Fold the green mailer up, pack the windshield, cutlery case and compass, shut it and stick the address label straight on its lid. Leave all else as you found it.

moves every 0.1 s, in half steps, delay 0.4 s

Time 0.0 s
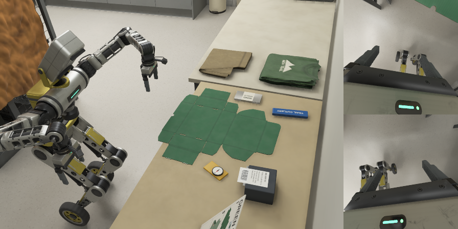C539 R381741462500600500468500405110e310694464 L454742608500600500468500405109e422698671

hold
R500496500 L500496500
R500482500e500482500 L500482500e500482500
R500466500e500466500 L500466500e500464500
R500454500e500456500 L500454500e500456500
R500448500e500452503 L500448500e500456497
R500452500e500456503 L500452500e501458498
R500460500e500460500 L500460500e500460500
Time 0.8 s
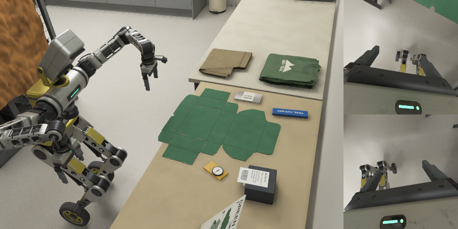C539 R381736462500600500468500405110e310690464 L454738608500600500468500405109e422694671

R500462500e500460500 L500462500e500460500
R500460500e500460500 L500462500e500460500
R500460500e500462500 L500462500e500460500
R500470500e500466497 L500470500e502464501
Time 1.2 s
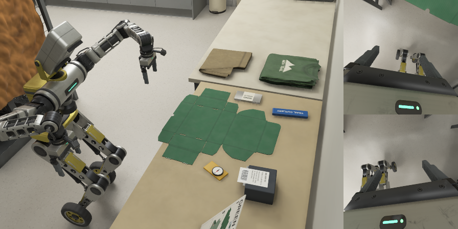C539 R381727462500600500468500405110e310683464 L454729608500600500468500405109e422687671

R500486500e500478497 L500484500e500476503
hold
hold
hold
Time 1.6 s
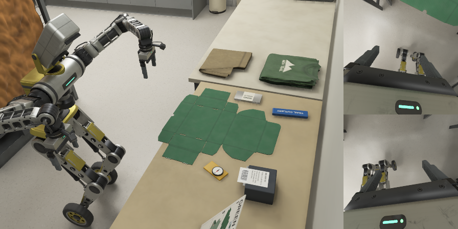C539 R381718462500600500468500405110e310673464 L454720608500600500468500405109e422677671

hold
hold
B500500505
B500500515
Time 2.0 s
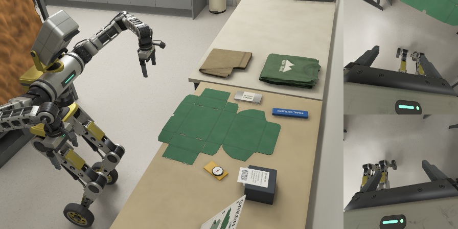C539 R381718462500600500468500405110e310672464 L454720608500600500468500405109e422676671

B500500528
R502500501 L500500503 B500500541
B500500552
R502498501 B500500560
R502498501 L499500502 B500500567
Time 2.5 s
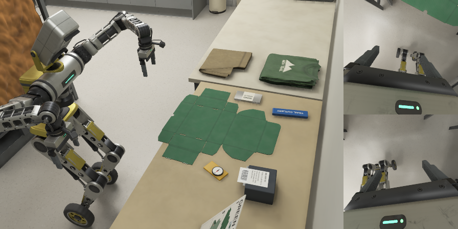C539 R385718463500600500471500404110e315672463 L454720611500600500471500404109e418676675

R502500501 B500500572
B500500576
B500500576
B500500574
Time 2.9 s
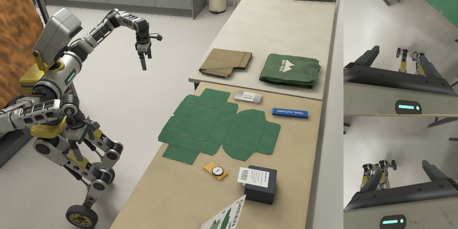C539 R404718473500600500486500401110e337671462 L448720631500600500487500401109e401676689

B500500570
B500500564
B500500556
B500500546
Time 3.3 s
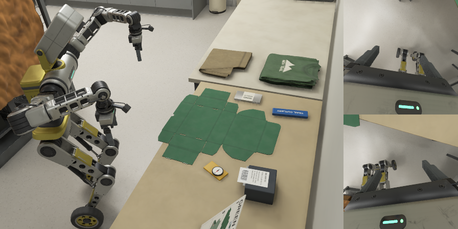C539 R428718493500600500509500400110e366671466 L435720656500600500509500400109e376676702

B500500534
R498500499 L501500498 B500500522
R500500497 B500500510
R500500497 L502500497 B505500502
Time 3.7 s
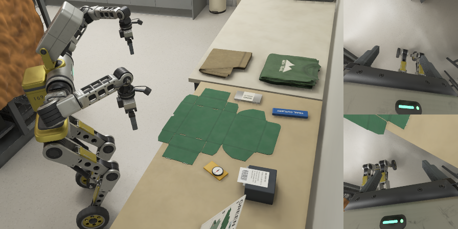C539 R443718510500600500526500403110e382671472 L421720672500600500526500403109e359676707

L501500498 B515500499
B527500500
B538500500
B548500501
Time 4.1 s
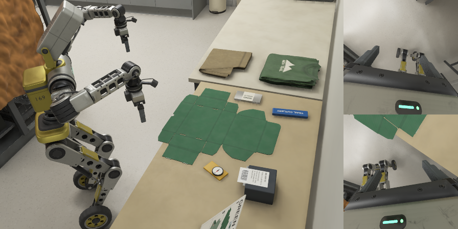C539 R448718518500600500533500406110e390671476 L415720679500600500533500406109e350676708

B556500501
B561500501
B564500501
B565500501
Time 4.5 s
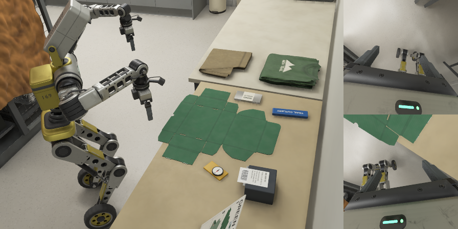C539 R460718522500600500533500406110e405672481 L427720682500600500533500406109e366676713

B564500501
B561500501
R498500499 B556500501
B549500500
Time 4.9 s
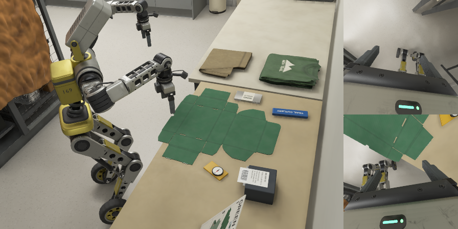C539 R482718530500600500533500406110e425671488 L449720690500600500533500406109e384676720

B540500500
B530500500
B519500501
B508500500
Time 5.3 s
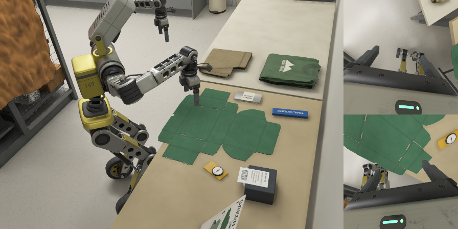C539 R510718541500600500533500406110e455672499 L477720701500600500534500406109e414676731

B501500494
B499500484
B499500473
L503500500 B500500462
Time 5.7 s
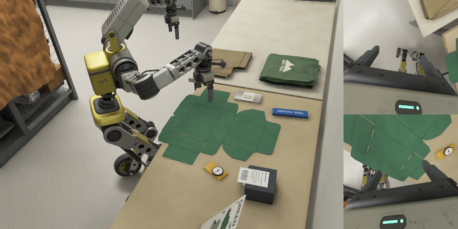C539 R522718545500600500534500406110e464672502 L488720705500600500534500406109e423676734

R498500499 L501500498 B501500452
B501500444
R500500497 L501500498 B500500437
B500500430
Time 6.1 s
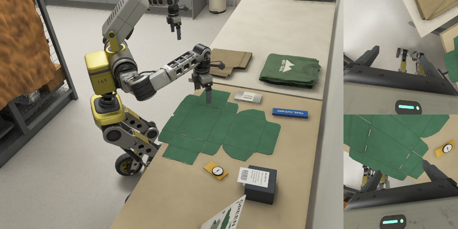C539 R517718538500600500528500404110e455672498 L493720699500600500528500404109e432676732

B500500425
L501500498 B500500422
B500500421
B500500422
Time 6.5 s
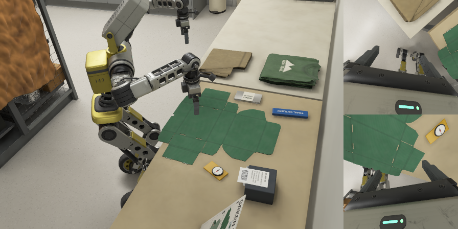C539 R502718519500600500511500401110e433672490 L507720683500600500511500401109e454676725

B500500424
B500500428
B500500433
B500500439
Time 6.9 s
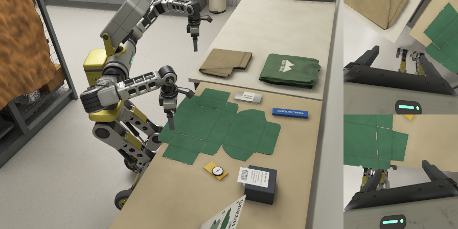C539 R481718501500600500490500401110e410672487 L520720660500600500490500400109e474676714

B500500447
L499500502 B500500456
R502500501 L500500503 B500500466
B500500477
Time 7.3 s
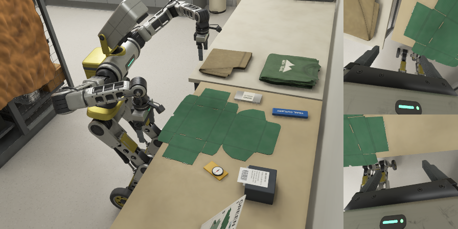C539 R452718486500600500466500406110e377672490 L528720631500600500466500406109e498675693

R502500501 B500500489
R502500501 L500500503
hold
hold
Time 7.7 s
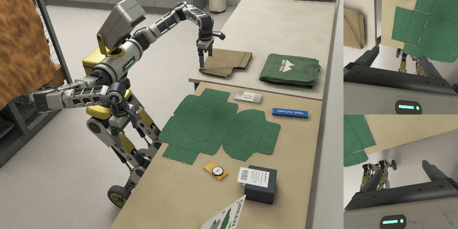C539 R436718482500600500455500411110e365672494 L529720616500600500455500411109e506676682

hold
hold
L504502498
L510504493498504496500
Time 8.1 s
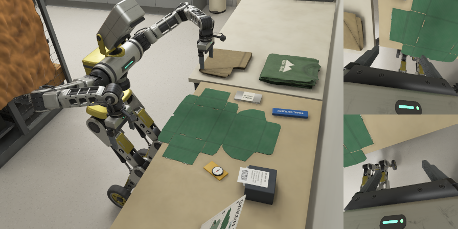C539 R435718481500600500454500411110e364672494 L529720615500600500454500411109e507676682

L516508485497508490500
L525510476495512486500
L535512469493516482500
L544514463489520477500
L550516455488526472500
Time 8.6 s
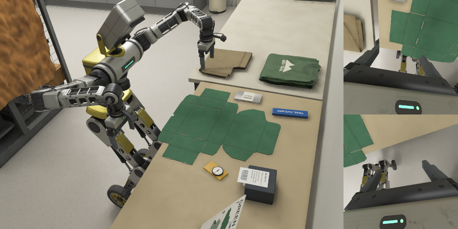C539 R435718481500600500454500411110e364672494 L531720613503600499451501413109e507676682

L557514445489532467500
L562512436490538463500e509506477
L562508429492542457500
L562504422493548452500
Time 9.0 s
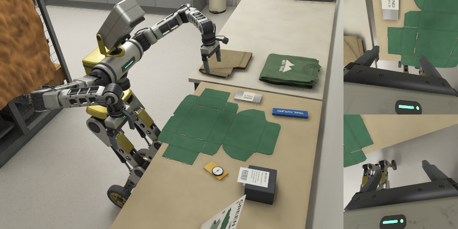C539 R435718481500600500454500411110e364672494 L540723605519598491439504421109e509678679

L558500411493556448500
L549494402497562443500
L535488394499566437500
L518486387501572431500
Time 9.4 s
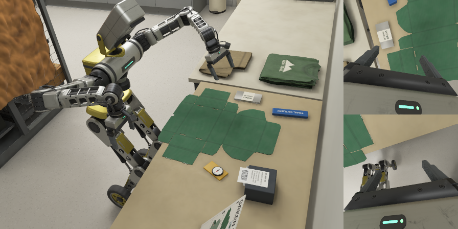C539 R435718481500600500454500411110e364672494 L552725592539589478423518439109e510679675

L497486382503578428500
L476486381505582425500e513538462
L457478382506582418500
L451460395506580408500
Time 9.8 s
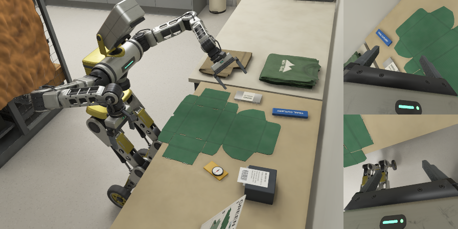C539 R435718481500600500454500411110e364672494 L562723567558564449421559483109e514684666

L450438409507576396500
L450430426506572386500
L442440440510570381500
L433462453511566379500
